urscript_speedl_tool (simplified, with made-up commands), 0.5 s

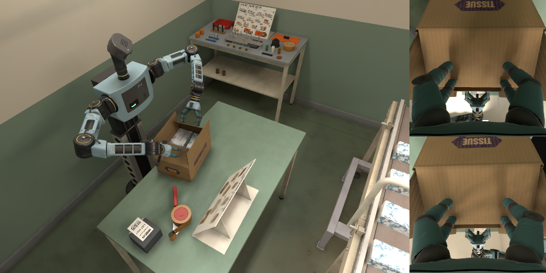R -259 1116 987, 26 75 60, -92 -1 40, 85, tips 19 -51 131, 19 50 131, -19 52 131, -19 -50 131. L -160 1115 1213, -27 75 -60, 92 0 -40, 84, tips 19 51 131, 19 -50 131, -19 -50 131, -19 52 131. Base. Camera 1338, -4 72 70, 100 6 0

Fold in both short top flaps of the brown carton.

right: speedl(in_tool([-0.010, 0.000, 0.080, 0.00, 0.63, -0.01]), a=5)
right: rq_move(61)
right: set_thumb([0.000, 0.000, 0.000])
right: set_index([0.000, 0.000, 0.000])
right: set_middle([0.000, -0.005, 0.001])
right: set_ring([0.000, -0.002, -0.002])
left: speedl(in_tool([-0.011, 0.001, 0.079, 0.00, 0.63, 0.01]), a=5)
left: rq_move(61)
left: set_thumb([0.000, 0.000, 0.000])
left: set_index([0.000, 0.000, 0.000])
left: set_middle([0.000, 0.000, 0.000])
left: set_ring([0.000, -0.002, 0.000])
set_base([0.000, 0.000, 0.000])
